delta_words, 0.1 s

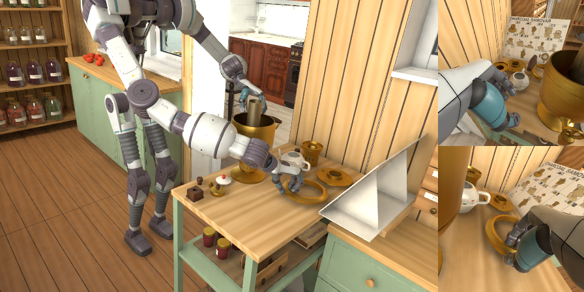R 296 675 1057, 19 97 18, 96 -22 17, 12, tips 21 41 153, 33 74 154, 8 74 154. L 172 505 1404, -8 87 -49, -99 0 17, 38, tips 21 -29 153, 34 -87 154, 9 -87 154. Base. Camera 708, 2 43 90, 100 -5 0

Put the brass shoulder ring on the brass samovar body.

R up 38 near 1 tipaway 0 close 12t504533486i497482493m499483492 L right 0 close 1t500500500i500500501m500500500 B500500500
